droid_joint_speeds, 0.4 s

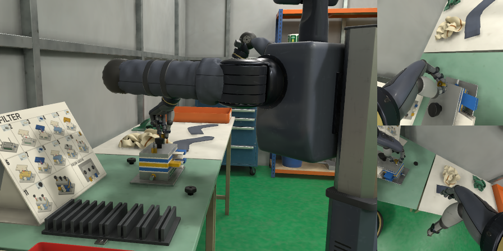R joints 92 44 -68 78 91 -85 6, 612 -234 291, -19 2 -98, 85 51 -16, 96, tips 15 -12 123, 21 106 124, 4 106 125, -13 107 122, -28 104 102. L joints 92 30 -96 97 55 -72 73, 607 83 141, 0 2 -100, -100 2 0, 9, tips 14 -32 125, 23 -52 124, 7 -59 127, -10 -43 56, -22 -42 51. Torso joints 659. Base. Camera -500 791 398, 79 -59 -17, -59 -80 1

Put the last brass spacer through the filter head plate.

[0.00, 0.00, 0.00, 0.00, 0.00, 0.00, 0.00, 0.00, 0.000, 0.000, 0.000, 0.000, 0.000, 0.000, 0.000, 0.000, 0.000, 0.000, 0.000, 0.000, 0.000, 0.000, 0.000, -0.04, 0.00, -0.01, 0.00, -0.05, 0.02, 0.02, 1.00, 0.003, -0.001, -0.001, 0.000, 0.000, 0.000, 0.000, 0.002, -0.001, 0.000, 0.000, 0.000, 0.000, 0.000, 0.000, 0.000, 0.000, 0.000, 0.000]
